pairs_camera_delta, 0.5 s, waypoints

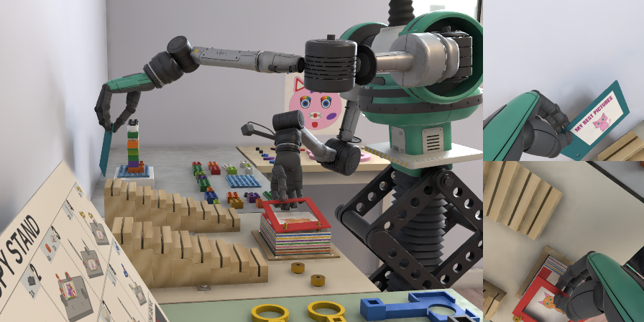R 93 90 1296, 1 51 -86, -10 86 51, 1, tips 15 37 124, 21 54 125, 4 53 124, -13 51 122, -28 51 109. L -283 -77 1240, -32 94 14, 95 30 12, 0, tips 16 -40 124, 21 -54 125, 5 -51 125, -13 -48 121, -28 -49 109. Base. Camera 391, 1 -98 -17

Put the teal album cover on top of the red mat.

R: position x=-5 y=+3 z=+25 rotation rx=+1.3 ry=+0.4 rz=-0.4 grip=+7 thumb thumb_x=+0 thumb_y=-3 thumb_z=+0 index index_x=+0 index_y=+5 index_z=+0 middle middle_x=+0 middle_y=+6 middle_z=+0 ring ring_x=+0 ring_y=+7 ring_z=+0 little little_x=+0 little_y=+7 little_z=+0 | L: position x=+95 y=-20 z=-35 rotation rx=+3.3 ry=+3.8 rz=-16.0 thumb thumb_x=+0 thumb_y=-16 thumb_z=-6 index index_x=+0 index_y=+8 index_z=-3 middle middle_x=+0 middle_y=+4 middle_z=-1 ring ring_x=+0 ring_y=+2 ring_z=-1 little little_x=+0 little_y=+0 little_z=+0 | base forward=+0 left=+0 turn_left=+0.0
